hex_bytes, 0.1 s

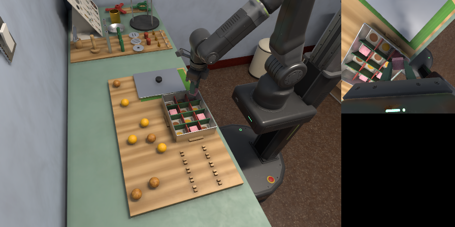R 122 643 678, 0 100 0, 48 0 88, 32. Base. Camera 749, 2 77 64, 100 -3 0

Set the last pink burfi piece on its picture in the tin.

7FF80181D7FF7FF80EB8A800800800
